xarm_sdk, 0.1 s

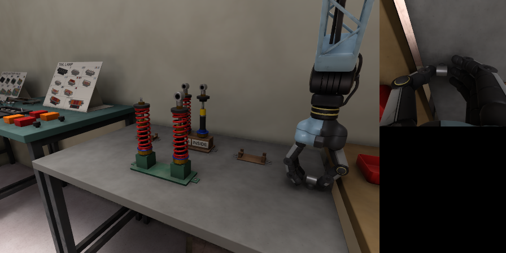R 724 -386 37, 0 0 -100, 27 96 0, 34, tips 0 -29 176, 30 29 178, 0 28 178, -30 29 178. Camera 141 -244 343, 89 35 -30, 37 -93 0
arm.set_servo_cartesian([724.2, -385.6, 37.2, -179.8, 0.0, 164.3])
arm.set_gripper_position(188)
arm.move_thumb(0.0, -28.6, 175.6)
arm.move_index(30.3, 28.6, 177.8)
arm.move_middle(0.0, 28.4, 177.7)
arm.move_ring(-30.3, 28.8, 177.9)

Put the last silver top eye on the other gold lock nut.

arm.set_servo_cartesian([724.4, -386.2, 35.0, -179.7, 0.1, 164.3])
arm.set_gripper_position(154)
arm.move_thumb(0.0, -24.4, 175.5)
arm.move_index(30.3, 24.0, 177.8)
arm.move_middle(0.0, 24.7, 177.7)
arm.move_ring(-30.3, 24.1, 177.8)
